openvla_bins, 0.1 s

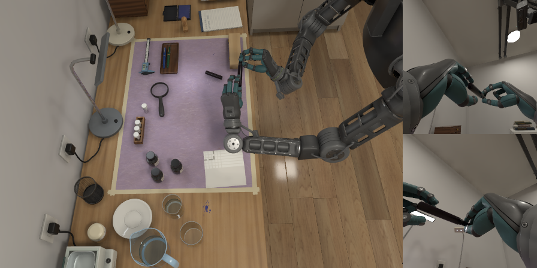R 157 -282 1258, -98 -13 15, -3 -64 -77, 8, tips 15 34 124, 23 54 126, 6 58 124, -10 43 56. L 134 -188 1215, 21 -85 47, 35 52 78, 35, tips 15 -22 124, 24 -72 126, 6 -72 125, -10 -40 66. Base. Camera 1243, -7 -47 -88

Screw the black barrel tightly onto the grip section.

128 128 128 128 128 128 0 128 128 128 128 128 128 128 128 128 128 128 128 128 128 128 120 164 108 93 128 128 128 128 128 128 128 128 128 128 128 128 128 128 128
